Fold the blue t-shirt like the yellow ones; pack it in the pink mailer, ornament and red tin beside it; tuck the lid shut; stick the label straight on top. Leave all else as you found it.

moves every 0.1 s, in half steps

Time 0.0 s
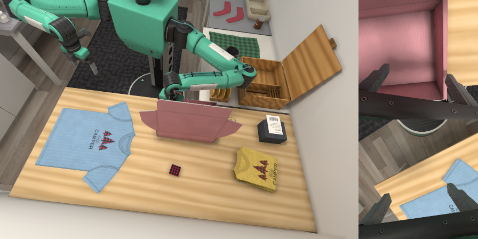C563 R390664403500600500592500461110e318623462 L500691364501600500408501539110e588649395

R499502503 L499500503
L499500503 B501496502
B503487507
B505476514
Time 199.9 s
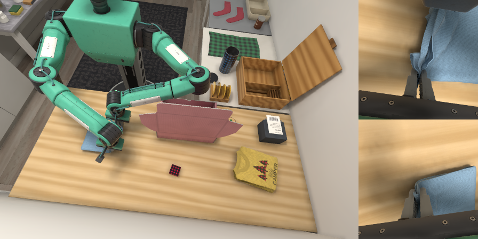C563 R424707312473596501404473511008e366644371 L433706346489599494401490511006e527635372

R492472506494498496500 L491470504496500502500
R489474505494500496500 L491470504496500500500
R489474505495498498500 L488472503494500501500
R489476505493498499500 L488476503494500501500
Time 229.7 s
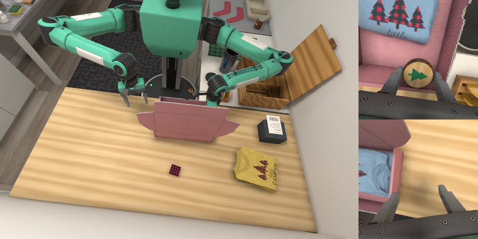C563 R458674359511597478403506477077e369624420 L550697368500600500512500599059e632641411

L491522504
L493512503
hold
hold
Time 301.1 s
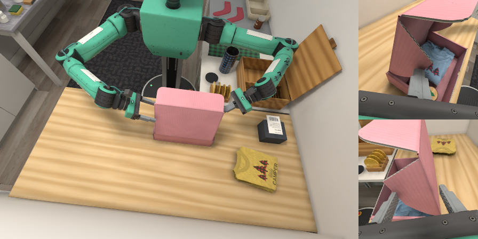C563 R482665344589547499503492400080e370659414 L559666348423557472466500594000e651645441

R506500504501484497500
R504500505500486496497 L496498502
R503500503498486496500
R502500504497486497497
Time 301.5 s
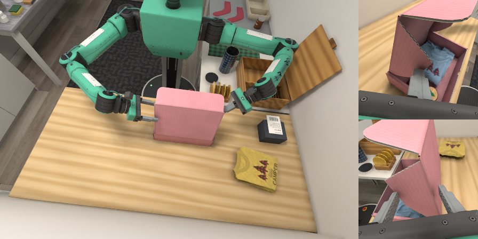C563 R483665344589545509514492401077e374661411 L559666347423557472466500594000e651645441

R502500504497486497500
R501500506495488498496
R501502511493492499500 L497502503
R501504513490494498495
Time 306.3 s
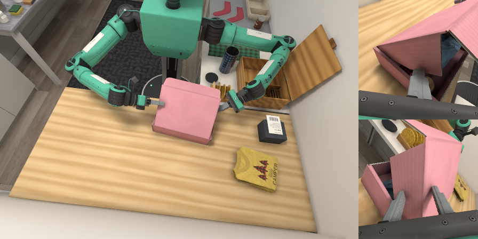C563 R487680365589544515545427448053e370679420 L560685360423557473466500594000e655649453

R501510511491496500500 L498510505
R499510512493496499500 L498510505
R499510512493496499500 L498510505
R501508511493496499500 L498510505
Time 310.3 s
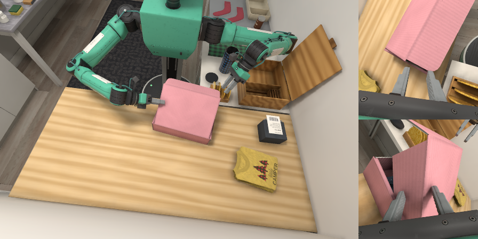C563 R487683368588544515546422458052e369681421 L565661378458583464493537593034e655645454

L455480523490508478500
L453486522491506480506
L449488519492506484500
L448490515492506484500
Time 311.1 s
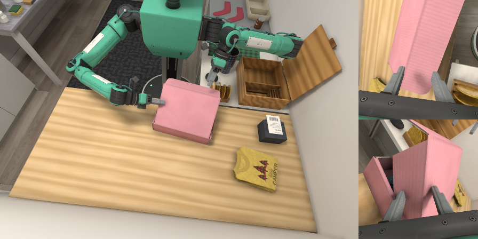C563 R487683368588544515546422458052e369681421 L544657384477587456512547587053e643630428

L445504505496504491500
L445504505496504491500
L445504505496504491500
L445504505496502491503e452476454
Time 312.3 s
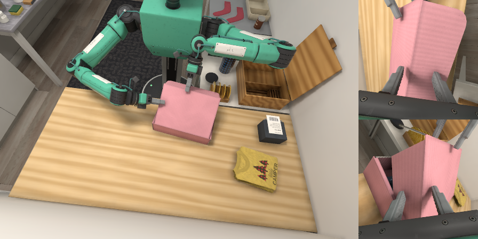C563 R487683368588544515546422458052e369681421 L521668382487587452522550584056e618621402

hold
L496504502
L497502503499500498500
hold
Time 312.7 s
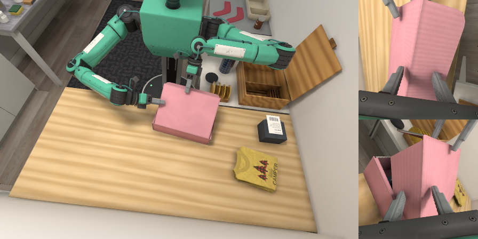C563 R487683368588544515546422458052e369681421 L521669382487587452522550584056e618622402

hold
R488498503
R477494502
R466488498e494488501 L496500502
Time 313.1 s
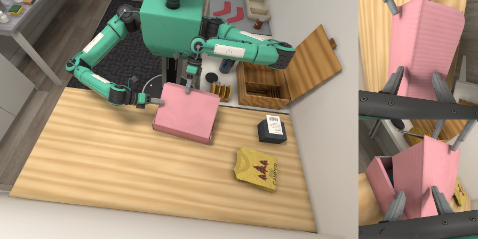C563 R485682368588544515546422458052e368681422 L521669382487587452522550584056e618622402

R460484494500500500506
R461478483499500503500
R468476469497498508507
R483478457494496516500
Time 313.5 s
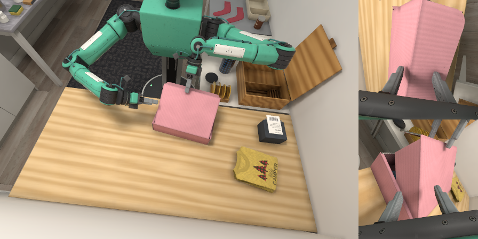C563 R477678364587547515549423459062e366676423 L521669382487587452522550584056e618622402

R497482451490496527504
R504486452488496532500
R503490454488496532504
R504494456488496532500
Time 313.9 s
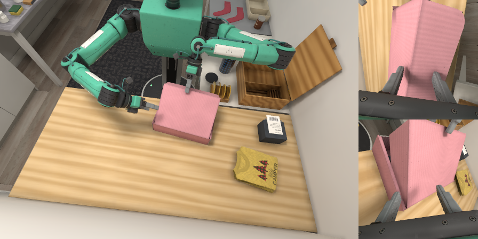C563 R478675353575565514565432467070e374665413 L521669381487587452522550584056e618622402

R508498455488496532507
R513500452488496532500
R519504451488496532507
R527508450489496529500
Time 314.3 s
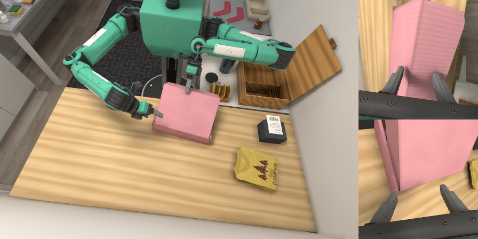C563 R481675342556582510581448474084e386654403 L521669381487587452522550584056e618622402

R535512451490496527507
R540512453489498525500
R542514458490498522506
R546516461490498522500
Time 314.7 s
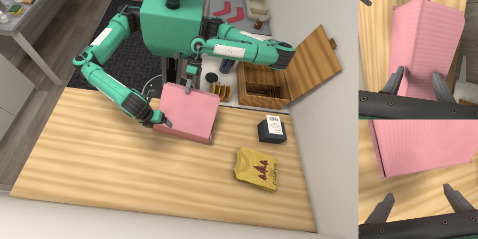C563 R489677331539592506590463479097e403646396 L521669381487587452522550584056e618622402

R548518465490498522500
R549520473490496522500
R548526480492496521500
R548536489493498519500
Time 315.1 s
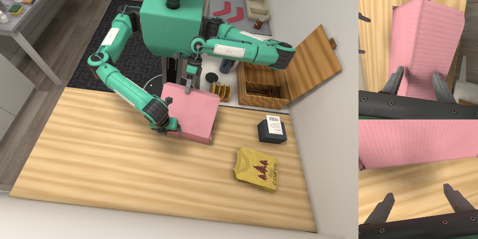C563 R500682324523597501596477483097e421642392 L521669381487587452522550584056e618622402

R543546498493498514503
R532554503494498511500
R522560505497500508500
R510556508497500503500
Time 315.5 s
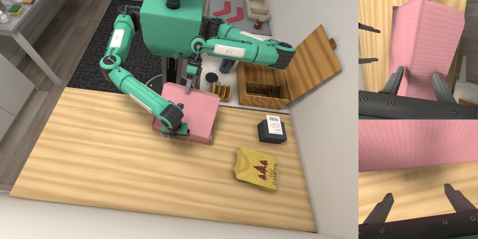C563 R508693324514599499598486485100e431645391 L521669381487587452522550584056e618622401

R503548512
R497536512
R498526510
hold
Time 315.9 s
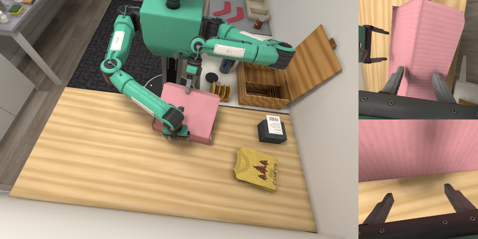C563 R509701325514599497598486485100e430649391 L521669381487587452522550584056e618622401

R498504505
R497500503
hold
hold
L496504502
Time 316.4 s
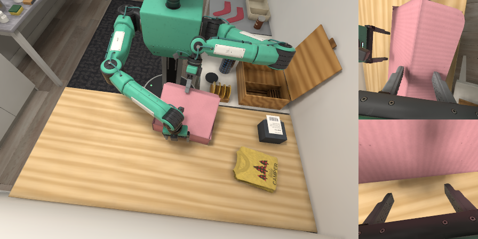C563 R509702325514599497598486485100e430649391 L521669381487587452522550584056e618622401

L496506502
L496510500
L495512498
L495512498
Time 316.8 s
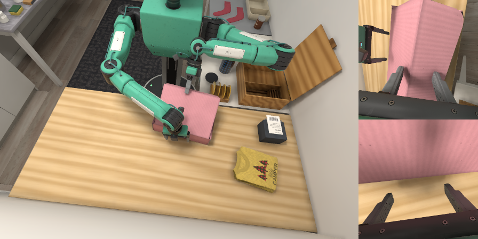C563 R509702325514599498598486485100e430649391 L521671381487587452522550584056e617623401

L492510497500498500500
L492510497
L491508495498496501500
L491506495
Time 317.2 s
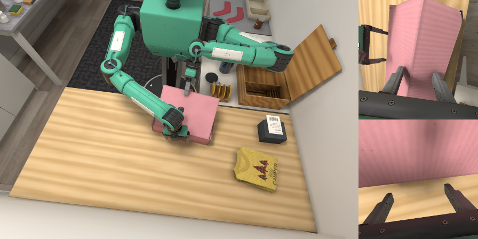C563 R509702325514599498598486485100e430649391 L520673380488587451521550584056e616623400

L489506496500496500500
L489508496500496500500
L489506494500496500500
L490506493500496500500
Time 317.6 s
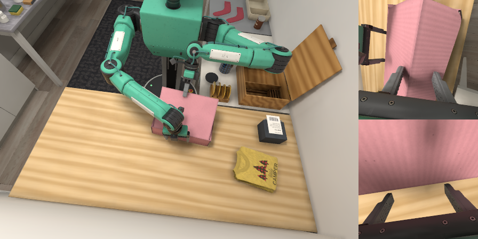C563 R509702325514599498598486485100e430649391 L518674378489587451518550585056e614624398

L490506493500496500500
L491504495498496501500
L489504496498496501500
L489504494500496500500
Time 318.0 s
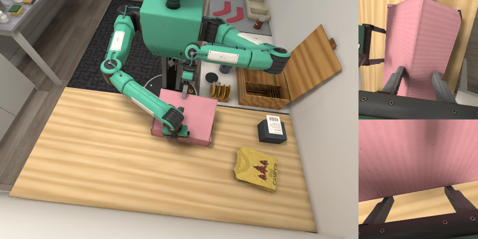C563 R509702325514599498598486485100e430649391 L517675377491586451516550585056e612624396

L489504494500496500500
L490506493
L492506493500496500500
L495508494e508508503
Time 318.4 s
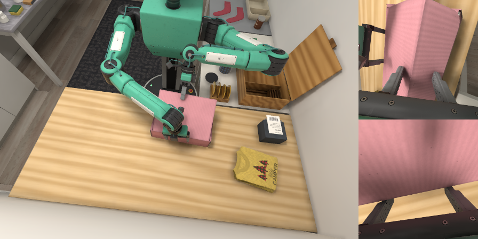C563 R508702325514599497598486485100e430649391 L515676375492587451513550586056e609624395

L495510494
L495510494
L494512496
L494512496
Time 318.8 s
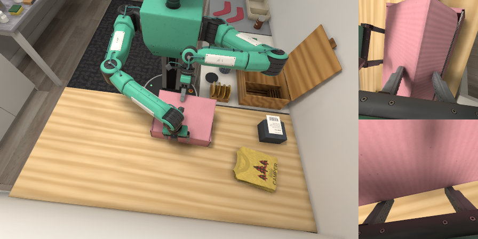C563 R508702325514599497598486485100e430649391 L515678374492587451513550586057e609624394

L495512494
L497512493498500501497
L497512493
L496510495499500498490
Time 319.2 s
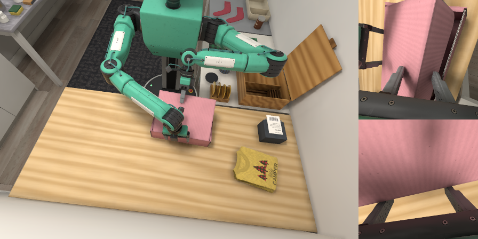C563 R508702325514599497598486485100e430649391 L514680373492587451513550586055e609626394

L496508495
L496508495500500500507
hold
hold
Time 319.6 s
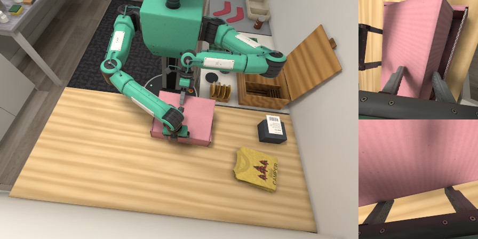C563 R508702325514599497598486485100e430649391 L514681372493587451513550586056e608626393

hold
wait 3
L498504501
L498506501
L498510501
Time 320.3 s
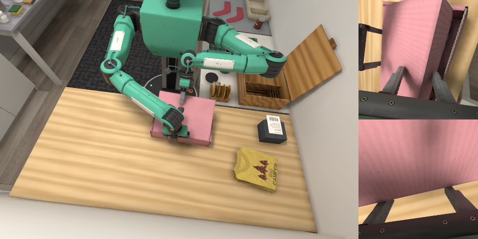C563 R508702325514599497598486485100e430649391 L514681372492587451513549586056e608626393

L499512503
L497514503
L497514503
L497512503
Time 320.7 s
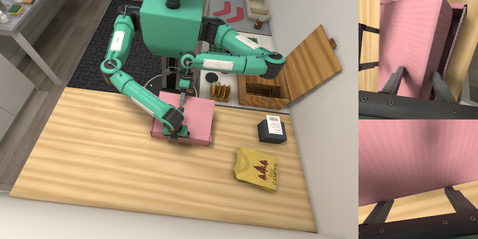C563 R508702325514599497598486485100e430649391 L514684372493587451513550586057e608628393

L497512503
L498514505
L498514505
L498514505
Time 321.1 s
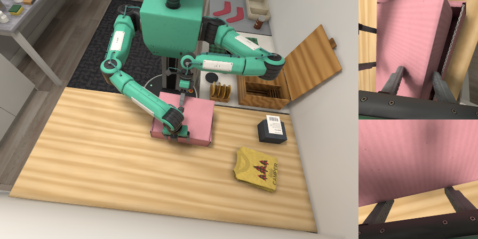C563 R508702325514599497598486485100e430649391 L514686373492586450513550585057e608629393

L497514503
L497516503
L497514503
L497510503
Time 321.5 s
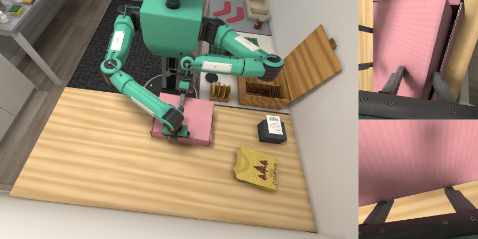C563 R508702325514599497598486485100e430649391 L515689374492586450513550585057e608631392

L499508503
hold
L498504501
hold
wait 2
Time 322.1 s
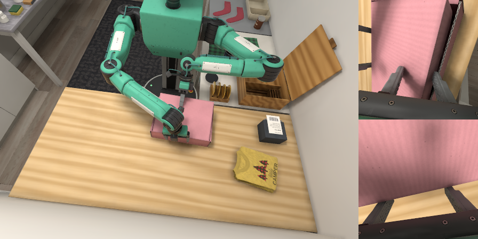C563 R508702325514599497598486485100e430649391 L515689374492586450513550585057e608631392

L498502501502500499500
L497502503504500500506
L498502505508500498500
L499502507510500498508
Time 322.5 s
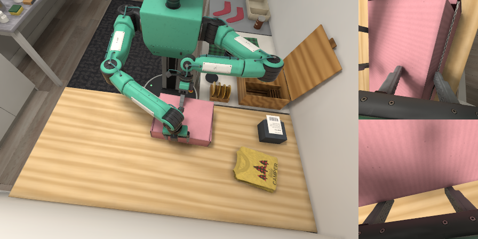C563 R508702325514599497598486485100e430649391 L515690374493589454514547587070e608631392

L500500509510500498500
L500500513511500499507
L500502513513500499500
L499506512513500499504
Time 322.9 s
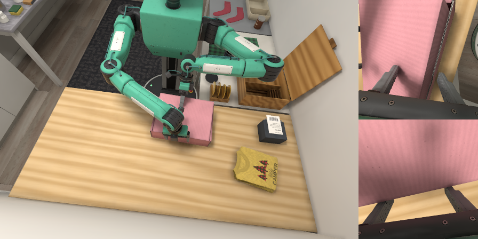C563 R509702325514599497598486485100e430649391 L515690376494592462514539591081e608631392

L496508511508500498500
L498510510504500498500
L498514510504500498500
L498514510
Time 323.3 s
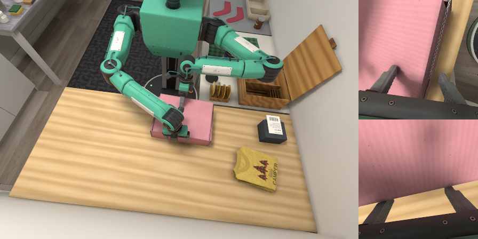C563 R509702325514599498598486485100e430649391 L515692377495593465514535592082e608632392

L499512507503500501500
L498512505
L498512505502500499500e511508506
L498514505
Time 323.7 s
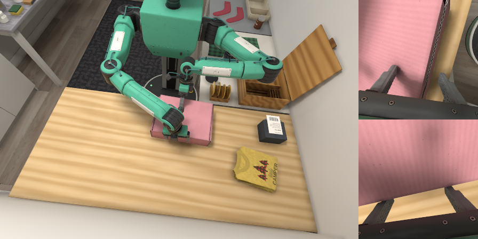C563 R509702325514599498598486485100e430649391 L515695378495594466514535593081e608633392

L497512503
L497512503
L497512503
L497514503
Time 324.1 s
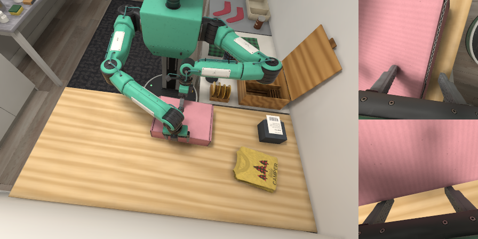C563 R509702325514599498598486485100e430649391 L515697378495594466514535593081e608634391

L497514503
L497514503
L497514503
L497512503
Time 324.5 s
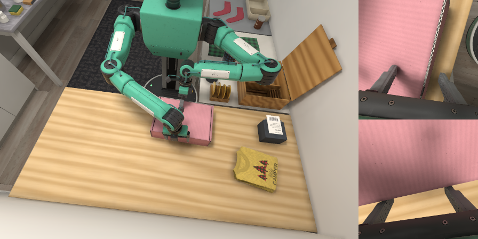C563 R509702325514599498598486485100e430649391 L515700378495594466514535593082e608635391

L497510503
L497508503
hold
hold
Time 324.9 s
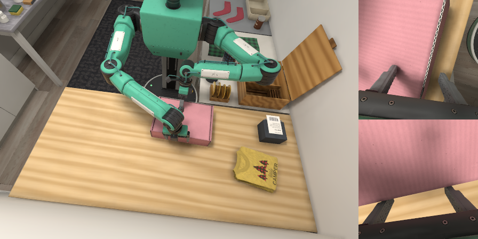C563 R509702325514599497598486485100e430649391 L515700378495593465514536592082e608636391

R498494501 L499492503
R497486499 L499476503504500500496
R497476499 L503454501
R497472499500500500495 L510440502500500500494
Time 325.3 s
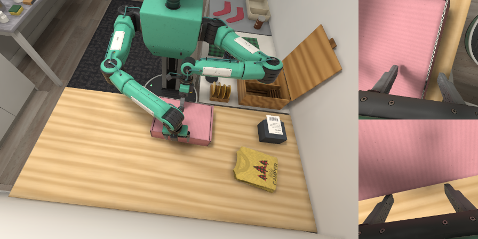C563 R508698324514599498598486485100e430648391 L516693378494594466514534593072e609633392

R499468498 L532434503497500499500
R499470503500500500493 L555438501496500500495e572482555
R500476504 L575448501496500500500
R500480504500500500493 L582460502494500501496
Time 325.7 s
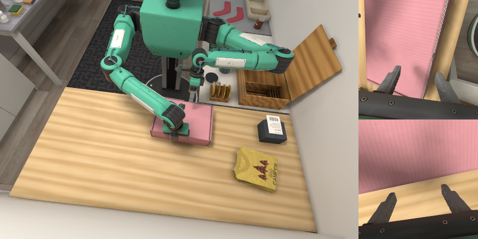C563 R509693324514599498598486485081e432644391 L530681378494593463514537592063e621628402

R499484503 L587470502494498501500
R497486503500500500494 L589478503493498499496
R498486505 L591484502491498500500
R498484505500500500495 L591490502489500501497
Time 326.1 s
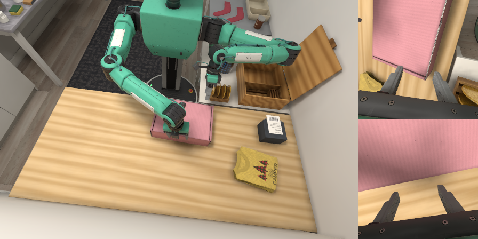C563 R509689324513599498598486485070e432643391 L550676378494590458513543590056e639633420

R500484504 L593496501487500501500
R501486506499500498494 L592498499487498501497
R499486507 L592498499485496500500
R497486508500500500495 L590498500483498501497
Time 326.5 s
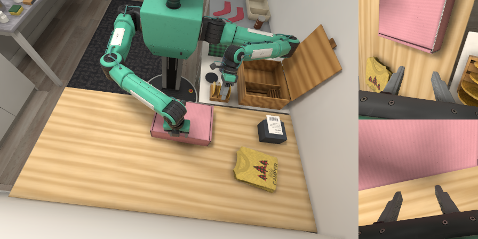C563 R509686325514599498598486485059e432641391 L570676378493586449511552585050e653643445

R500486509 L590500500481498502500
R502486508500500500495 L592500499481498502500
R502488508 L594498498480498500500e510546621
R500490509500500500496e531496501 L593498497480498500496e501546612
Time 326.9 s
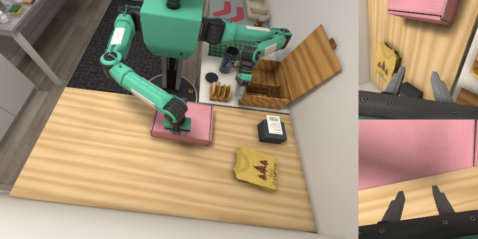C563 R510683326514599498598486485050e432640391 L591676377493577437510563577046e658652474

R500490509 L591500497481496502500e494542602
R499490507500500500495 L591500497484498503500
R500496509 L593506497486498502500
R501494506500500500496 L592506495485498500500e485520564
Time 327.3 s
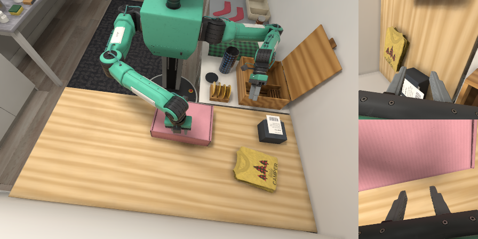C563 R511681327514599498598486485041e432638392 L612677376492569428507572569046e656660495

R499494507 L591512496487498500500e486520551
R500494509498500501496 L590516494487498501500e488518541
R500496509 L590522494487498501500e489512529
R501498506499500498497 L588524495489498501497e493510523
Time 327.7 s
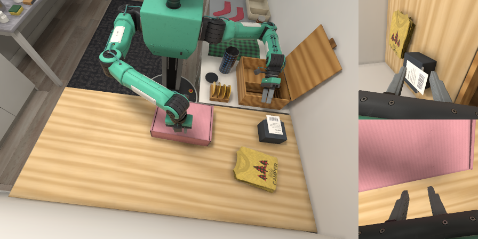C563 R511680328513599498598487485034e432637392 L632681374492562422506578562046e652665507

R501498506 L578522497491498500497e496506511
R499500507 L563520497492498502500e499502503
R499498507 L547514498494498501500e502502495
L532510498496498500500e504502489
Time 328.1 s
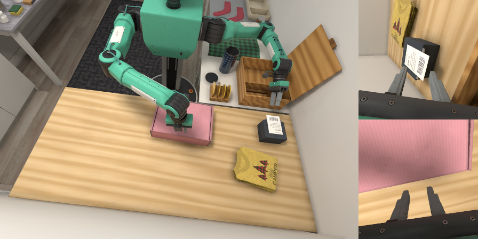C563 R512680328514599498598486485034e432637392 L645685373493558419505582558043e650667511

L515504500
hold
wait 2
R497502503
hold
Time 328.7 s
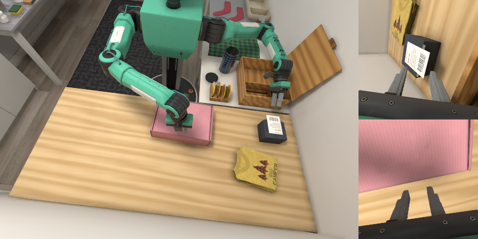C563 R512680328514599498598486485034e432637392 L646686373493557418505582557043e650667511

Re530502499 L499500503e507488486
Re530498499 Le505482487
Re530498497 Le505480487
Re528498498 L496500502e505476487
